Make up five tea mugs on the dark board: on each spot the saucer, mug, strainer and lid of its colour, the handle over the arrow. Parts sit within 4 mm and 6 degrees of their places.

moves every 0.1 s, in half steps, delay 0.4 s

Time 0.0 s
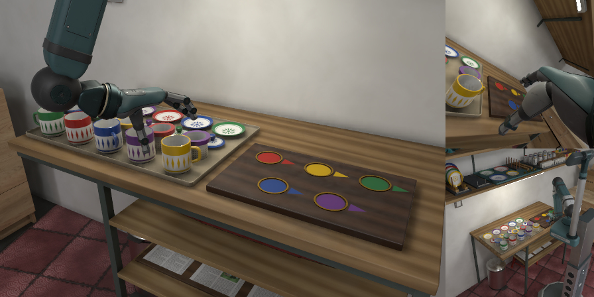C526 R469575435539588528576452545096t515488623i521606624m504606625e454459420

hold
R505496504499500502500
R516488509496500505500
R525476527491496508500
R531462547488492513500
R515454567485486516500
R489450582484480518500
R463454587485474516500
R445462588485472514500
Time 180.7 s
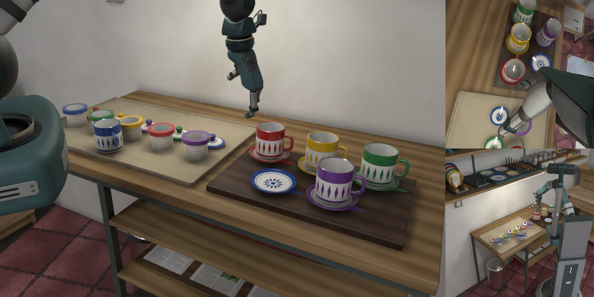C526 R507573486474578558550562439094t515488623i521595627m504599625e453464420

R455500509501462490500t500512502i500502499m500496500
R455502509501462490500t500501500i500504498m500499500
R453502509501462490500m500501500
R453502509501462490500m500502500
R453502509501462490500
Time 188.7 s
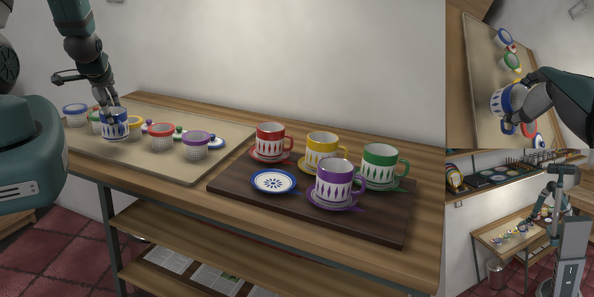C526 R430585491518598502492500600067t515506624i522587625m504588625e420454423

R613486447501530498500
R611490447498532499500
R611492447498532499500
R613496447501530498500
R613500445501530498500
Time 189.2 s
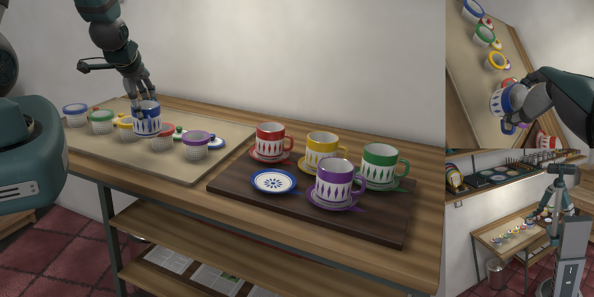C526 R453580479518598498515499599067t515506624i522587625m504588625e428450412

R613504445498530499500
R611506445498530499500
R612510443501528498500
R610512442501528498500
R610516444501526498500
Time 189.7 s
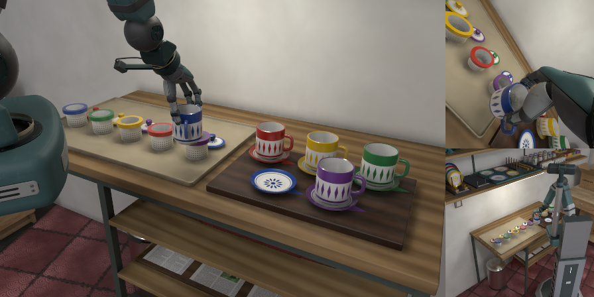C526 R481579466517598492542500591067t515506624i522587625m504588625e437450408

R607520445498524499500
R605524447498522499500
R590526455501518498500
R572524464501514498500
R545516476501510498500
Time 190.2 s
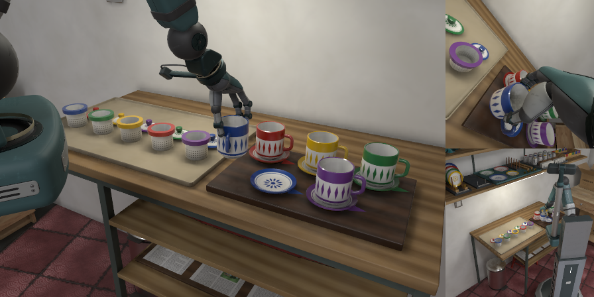C526 R508582453514598488563500578067t515506624i522587625m504588625e451455406

R523508486
R509502492
R504500495
hold
hold
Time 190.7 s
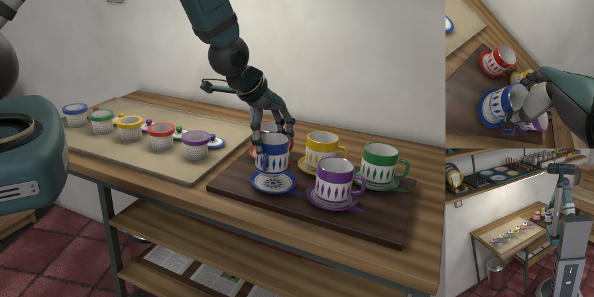C526 R526588444512598487573500568067t515506624i522587625m504588625e460461406

R500500500
hold
R500500500
R498506499
R498514499
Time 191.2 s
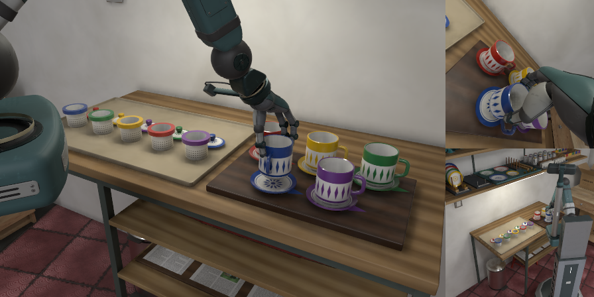C526 R527588443513598486573500568067t515506624i522587625m504588625e461461406

R499522497
R499524497
R498520499
R500512500
hold
hold
